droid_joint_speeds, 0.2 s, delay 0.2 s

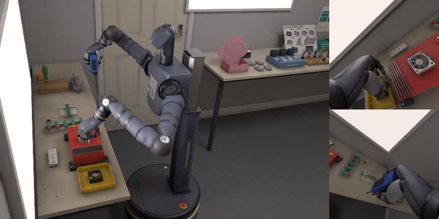R joints 117 60 -74 129 86 -102 72, 421 -225 323, 4 -3 -100, 99 -10 5, 35, tips 16 17 124, 21 67 126, 4 67 126, -12 54 120, -28 60 109. L joints 62 63 -51 124 56 -88 56, 506 271 147, 0 0 -100, -100 -8 0, 0, tips 17 -35 106, 19 -54 108, 7 -44 68, -10 -41 61, -21 -40 55. Torso joints 612. Camera 574 1500 1041, -29 -81 -51, -95 30 7

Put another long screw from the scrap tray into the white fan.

[0.00, 0.00, 0.00, 0.00, 0.00, 0.00, 0.00, 0.79, 0.000, 0.000, 0.000, 0.000, 0.000, 0.000, 0.000, 0.000, 0.000, 0.000, 0.000, 0.000, 0.000, 0.000, 0.000, 0.05, -0.38, -0.13, 0.08, -0.19, -0.29, 0.29, 1.00, 0.000, 0.000, 0.000, 0.000, 0.000, 0.000, 0.000, 0.000, 0.000, 0.000, 0.000, 0.000, 0.000, 0.000, 0.000, 0.000]
